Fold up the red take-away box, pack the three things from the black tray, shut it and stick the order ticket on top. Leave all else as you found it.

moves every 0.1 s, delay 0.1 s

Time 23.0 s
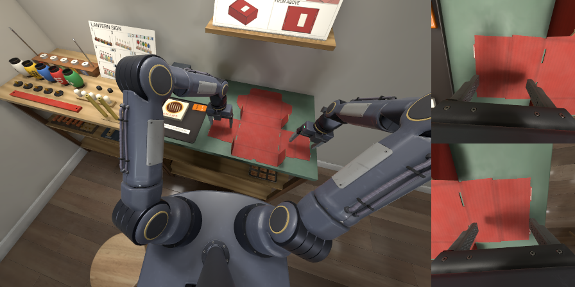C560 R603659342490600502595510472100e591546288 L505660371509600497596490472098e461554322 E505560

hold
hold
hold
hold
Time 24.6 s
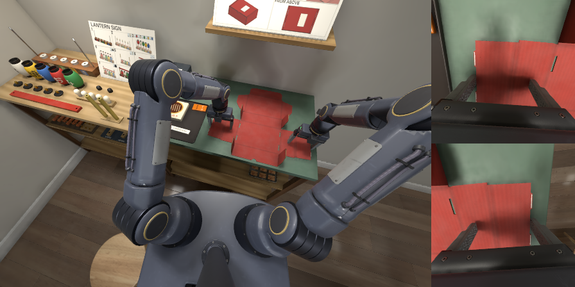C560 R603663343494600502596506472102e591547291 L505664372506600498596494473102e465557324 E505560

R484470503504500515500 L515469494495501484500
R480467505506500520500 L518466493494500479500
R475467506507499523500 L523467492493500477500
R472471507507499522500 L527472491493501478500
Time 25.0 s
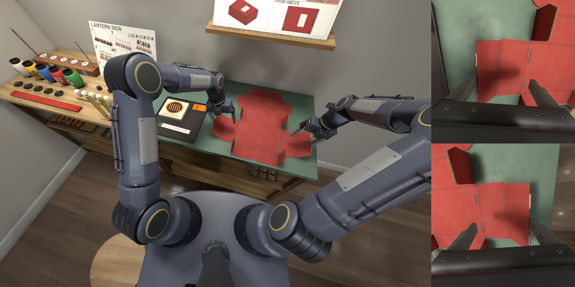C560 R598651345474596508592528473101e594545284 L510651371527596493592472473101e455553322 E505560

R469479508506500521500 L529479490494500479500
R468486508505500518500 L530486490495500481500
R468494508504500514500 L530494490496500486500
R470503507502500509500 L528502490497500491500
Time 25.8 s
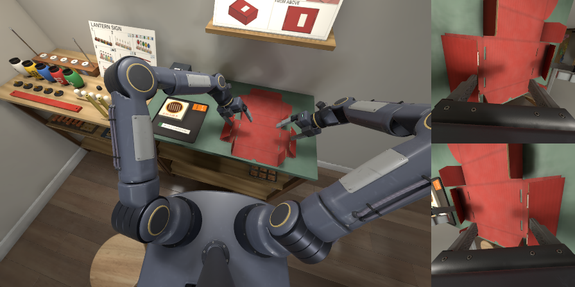C560 R579648351445582516579557477100e598548283 L530648365555582484579443477100e449559327 E505560

R511510496499500497500 L487511503501500502500
R526497492498500493500 L472498507502500506500
R529504490496500486500 L469504507504500514500
R523520492494500479500 L476520505506500522500
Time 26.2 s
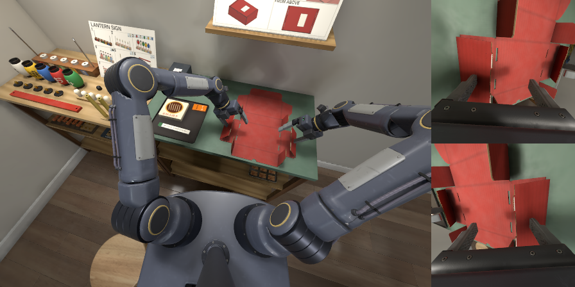C560 R585652349451586514582551476100e599549284 L523652367550586486582448476100e449560328 E505560

R511531496493500474500 L489531503508500526500
R501531500493500474500 L498531501508500526500
R496522501494500478500 L502523499507500522500
R495513501496500484500 L503513498505500516500
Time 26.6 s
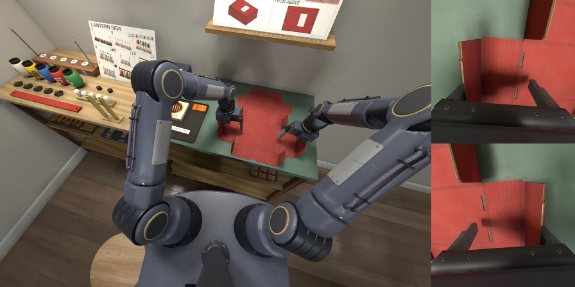C560 R589664348484599504595517472100e591548292 L519664368516599495595483473100e466558325 E505560

R493506501498500491500 L505506497503500508500
R492502501 L506502497
R493500501 L506500497
R495499500 L505499497
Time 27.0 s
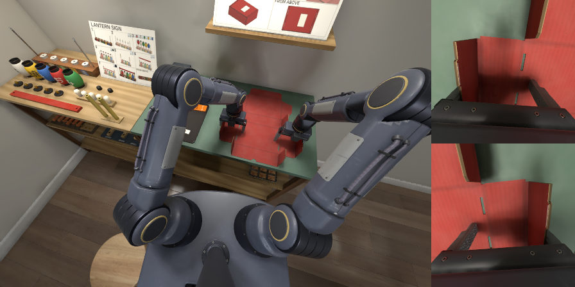C560 R588666348496600501596504472101e582547298 L520666368504600499596496472101e477559322 E505560

R495494500501499502500 L505494497
R494487500501499504500 L505487497499500496500
R492479501502500507500 L507478497498500492500
R489473502503500510500 L510473496497501489500
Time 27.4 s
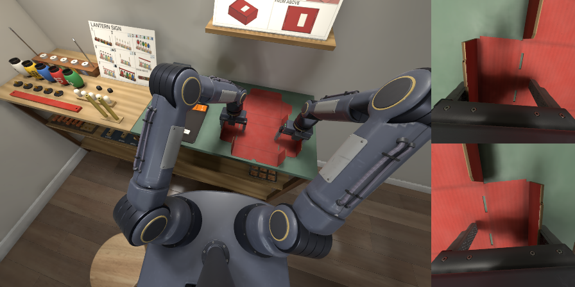C560 R587663348494600502596506472102e582546296 L521663367505600498596494473101e476558321 E505560

R485468503504500515500 L514467494496501484500
R481464504506500520500 L518464493495500480500
R477466506507500522500 L522466492494500478500
R475472506507499521500 L524472492493501478500
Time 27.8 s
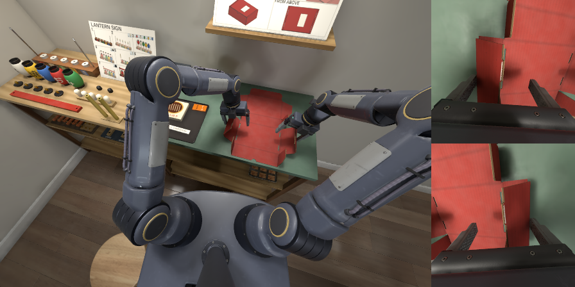C560 R582650350474596508592528473101e587543287 L526650366526596493592473473101e466554321 E505560

R476479506505499518500 L523480492494501481500
R480485505503500513500 L518486493496500487500
R491483502501500505500 L508484496499500496500
R501477498500500497500 L498477499501500503500
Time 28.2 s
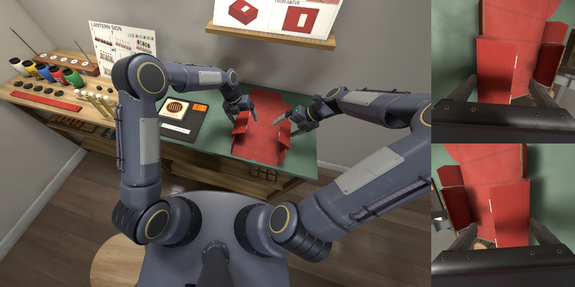C560 R575642352455588513585547475100e591543283 L533642364545588486585453476100e458554323 E505560

R505473496498500491500 L494473500503500509500
R502475498497500488510 L494474498505503511510
R492489502497500487500 L492485490508516510500
R482503505497500487500 L489496481511530508500
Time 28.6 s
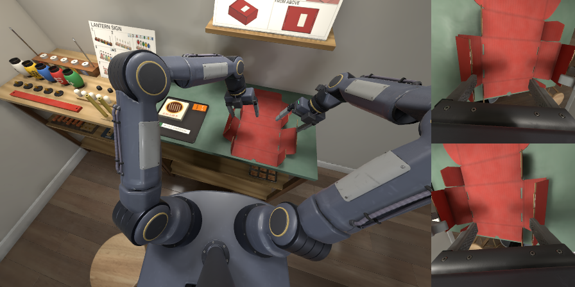C560 R576632352468594510590534473100e586538278 L531632364533594490589466469100e461549317 E505560

R476511506496500487500 L487501475512538507500
R476512506496500487500 L488501473513540507500
R478515505496500487500 L488501473513540507500
R481517504497500487500 L488501473513540507500
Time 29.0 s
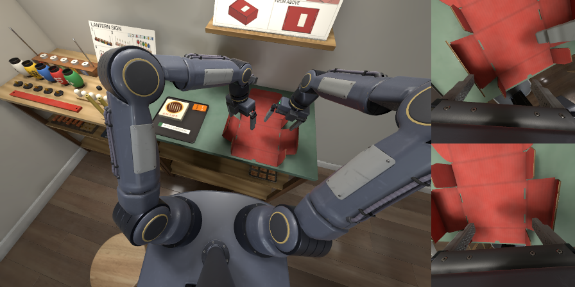C560 R567637354486599504595515472110e580538284 L527633353518598494561484422110e460545312 E505560

R484520503497500490500 L487503474513540507500
R488522502498500493500 L488506477513539507500
R492525501499500496500 L489514484513539507500
R495525500 L492520492511536507500
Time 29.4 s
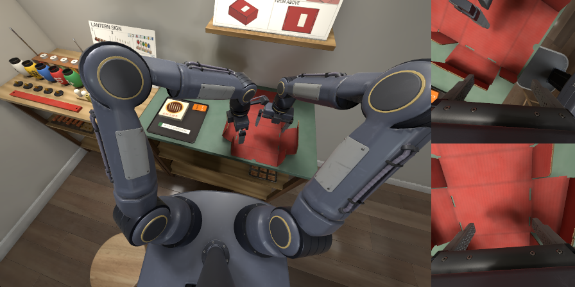C560 R561646356500600500596500472110e573540293 L522635344507600506507506400110e457540306 E505560

R497526500 L494524498508527505500
R499525500 L497525501505515503500
R499525499 L498526502502506501500
R499524499 L499526501
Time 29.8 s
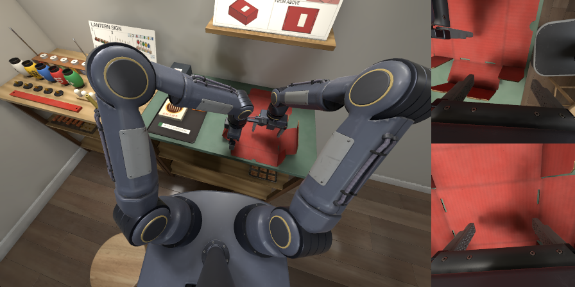C560 R560657356500600500596500472110e571544300 L520645343504599515473515405110e459541307 E505560

R499515499 L500516501
R500505499
hold
L499499499
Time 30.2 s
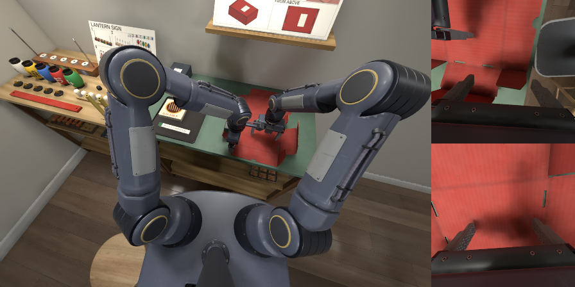C560 R560663356500600500596500472110e571547303 L520651344504599515473515405110e462543310 E505560

hold
hold
hold
L499500500
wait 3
R498507499 L499506500
R497513499 L499511502501500500500
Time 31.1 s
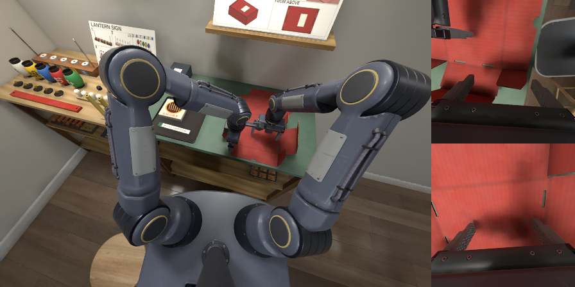C560 R560663356500600500596500472110e571547303 L520651344504599515473515405110e462543310 E505560

R498513499 L500508504
R500508499 L502499505
R500507499 L503490509
L504484515
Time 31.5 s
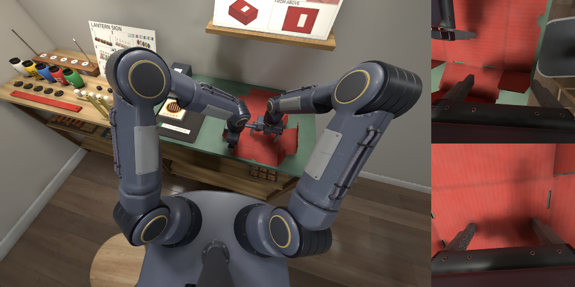C560 R560666356500600500596500472109e570548306 L520654346504599515473516405110e463545312 E505560

L506483521
L507484526
L508490530
L509495532
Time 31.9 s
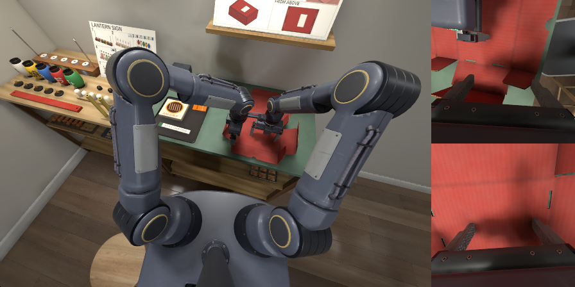C560 R560666357500600500596500471110e571549307 L522647353504599514472514405110e462546315 E505560

L508502531
L507508528
L506511523
L505513519
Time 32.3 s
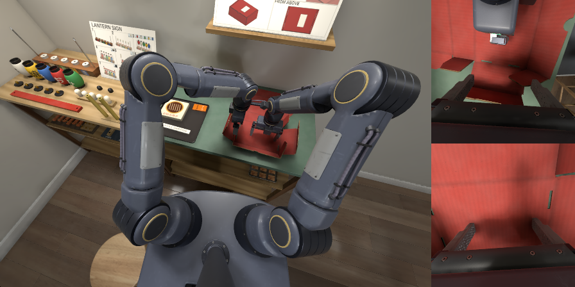C560 R560666357500600500596500471110e570549307 L526645365504599513473513405110e465551320 E505560

L504512517506500498500
L504510518509501498500
L506505527510501498500
L509500535
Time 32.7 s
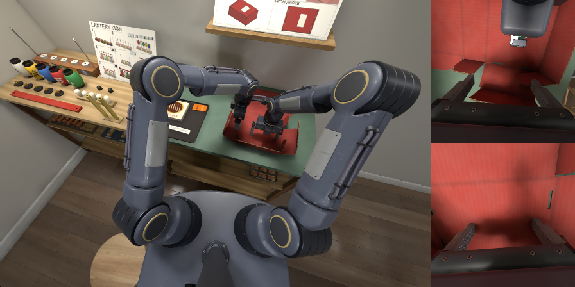C560 R560666357500600500596500471110e570548306 L528646372505599516473517405109e467555322 E505560

L510499536500500500500
L508503528491500502500
L505512518487500504500
L503518509487500504500
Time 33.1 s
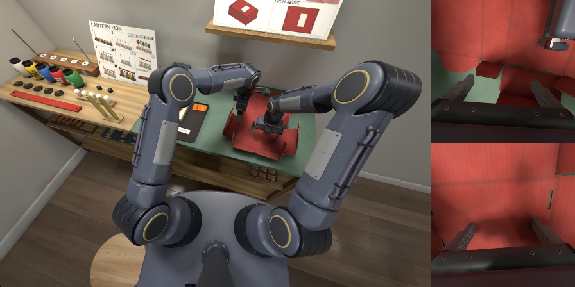C560 R560666357500600500596500471110e570548306 L532647385504599513472514405110e473565328 E505560

L501514503491500502500
hold
hold
L500499499
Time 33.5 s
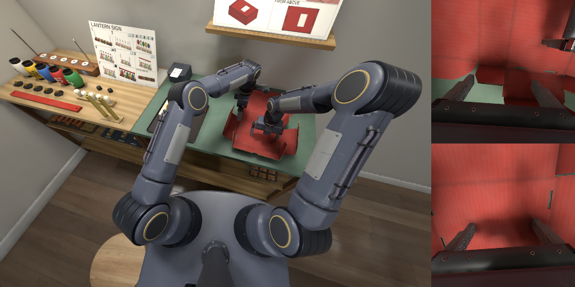C560 R560666356500600500596500471110e570548306 L532652388500600499472500404110e479577333 E505560

hold
hold
L503499503500502500500
L506501505500504500500
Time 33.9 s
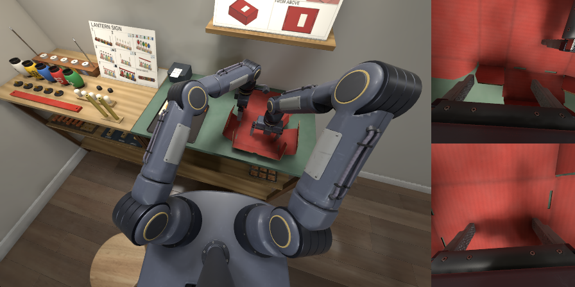C560 R560666356500600500596500471110e570548306 L532652388500600500472500404110e479577333 E505560

L504509502
L500515497
L497510494
L497500493
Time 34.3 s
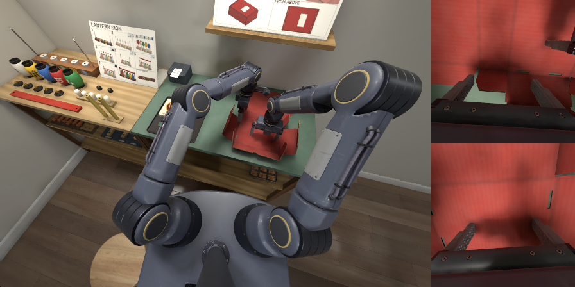C560 R560666356500600500596500471110e570548306 L534656388500600500468500405110e481581333 E505560

L496489490499500501500
L495483484496500502500
L494480478493500502500
L492482474491500503500
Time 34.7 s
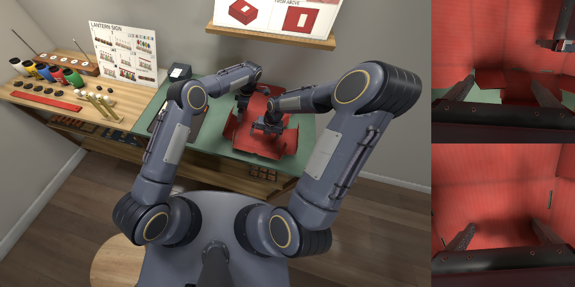C560 R560666356500600500596500472110e570548306 L532651384499600498469497405110e479576332 E505560

L491486470488501504500
L491491469487501505500
L490497469487500505500
L490502471487500504500
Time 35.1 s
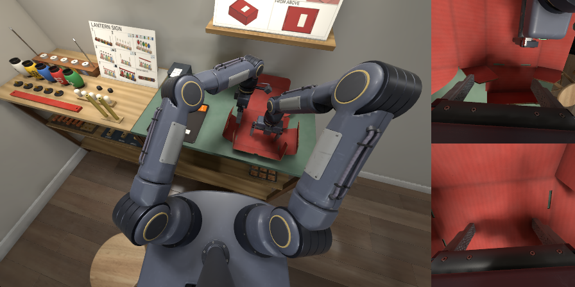C560 R560666356500600500596500472110e570548306 L529644375495599485469484406110e477571331 E505560

L492506475489500503500
L493509479491500503500
L492511478496500502500
L491514477501500500500
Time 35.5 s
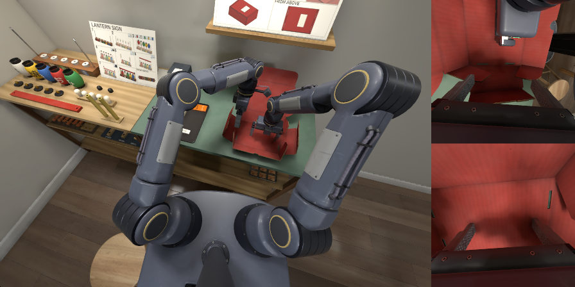C560 R560666357500600500596500472110e570548306 L527644367492597477470476408109e475569330 E505560

L493516481506500498500e481483494
L495515488510500497500
L497511494507500498500
L499508498501500499492
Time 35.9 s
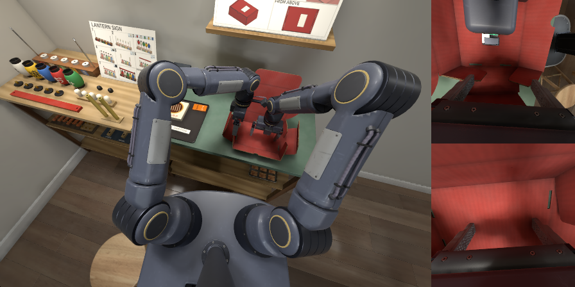C560 R560666357500600500596500472110e571549306 L525647361496599490469490406110e467560327 E505560

L501508502498500500500
L503508506498500500475
L503508508
L503510510499500500460
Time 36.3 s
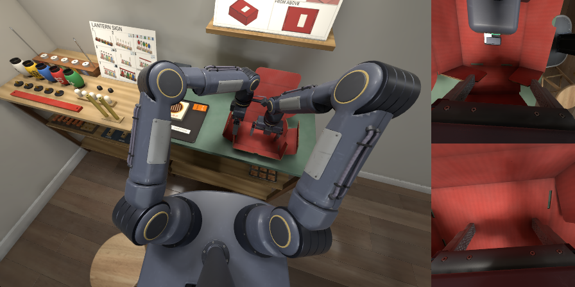C560 R560666357500600500596500472110e571549307 L525647363496599490469489406100e467560327 E505560

L503510508500500500473
L503510507503500499470
L503509507506500498500
L502508506506500498481
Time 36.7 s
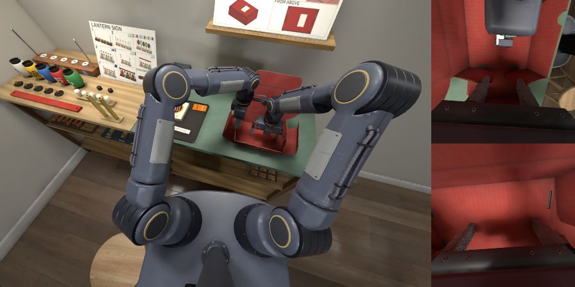C560 R560666357500600500596500472110e570548306 L526649366497600492469492405048e469563328 E505560

L500509503497500501500
L499507499488500504492
L499506499489500503500
L500505499
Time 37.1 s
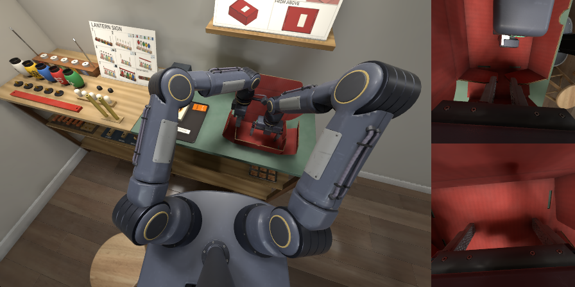C560 R560666357500600500596500472110e570548306 L527651367495599485469485406025e471566329 E505560

hold
hold
L500506503516499496487
L501507505531497491500
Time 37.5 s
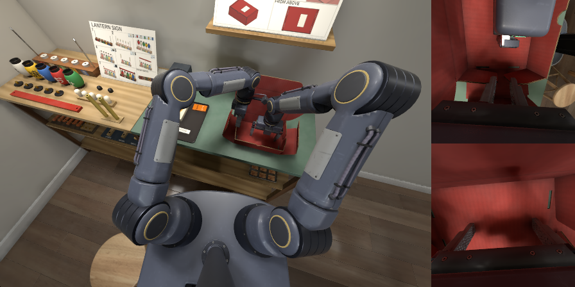C560 R560666357500600500596500472110e570548306 L527651367495599486469485406019e472567330 E505560

L501504502526497491500
L501501501510499496500
hold
hold
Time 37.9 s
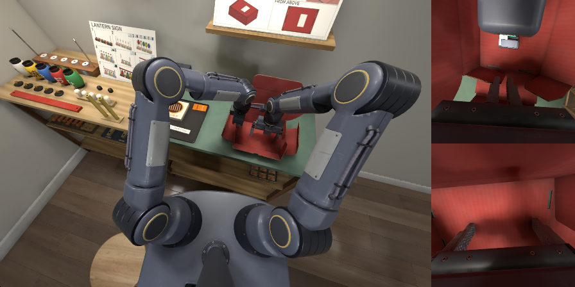C560 R560666357500600500596500472110e570548306 L527652368504599515472516405012e467556323 E505560

L500501499
hold
L500500499
L500492502
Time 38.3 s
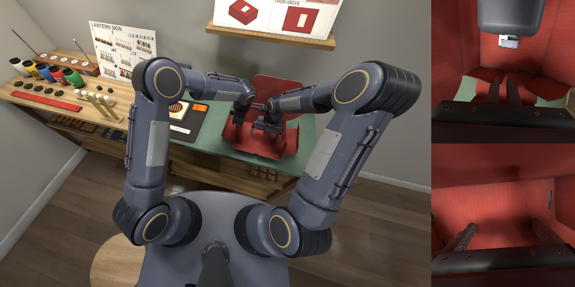C560 R560666357500600500596500472110e570548306 L527652368504599515472516405013e467555322 E505560

L501482505500500500540
L503475511500500500540
L506474517499500500540
L505483516497500501540
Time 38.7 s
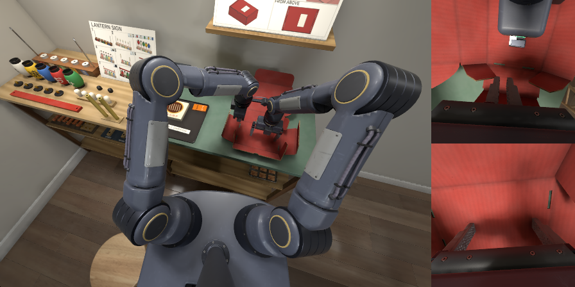C560 R560666357500600500596500472110e570548306 L528645372504599515472516405013e467554322 E505560

L502496510495500501540
L501503507494500502540
L501505506494500502540
L501504506494500502540
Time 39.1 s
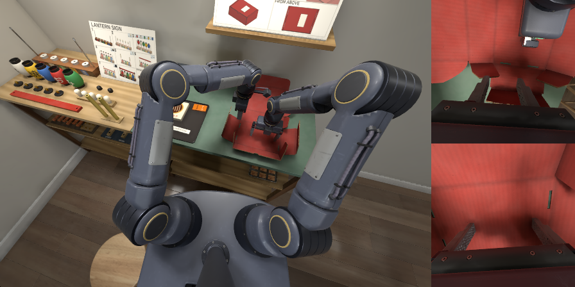C560 R560666356500600500596500472110e570548306 L529643376502600508472508404053e469559325 E505560

L500504506494500502540
L500503503496501501540
L500501501498500500538
hold
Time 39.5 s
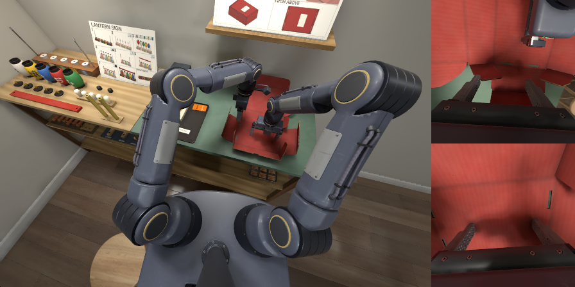C560 R560666356500600500596500472110e570548306 L529644378500600500471500404094e472565328 E505560

L500500499500500500500
hold
hold
hold
L502503507
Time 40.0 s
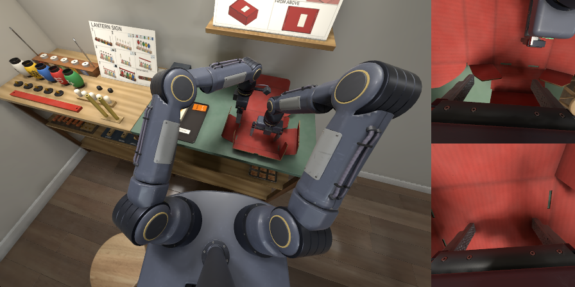C560 R560666356500600500596500472110e570548306 L529645378500600500471500404110e472565328 E505560

L504507513
L503514510
L501517503
L499512497
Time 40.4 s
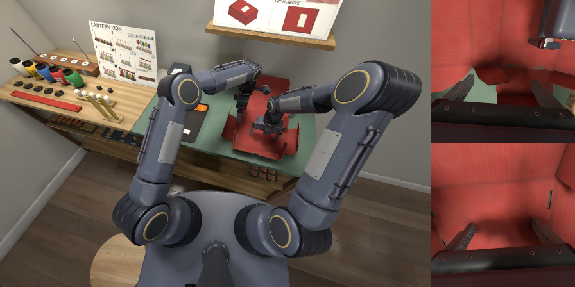C560 R560666356500600500596500472110e570548306 L531649382500600500471500404110e475570330 E505560

L498502494500500500500
L497493490495500501500
L496488486489500503500
L494488480487500504500
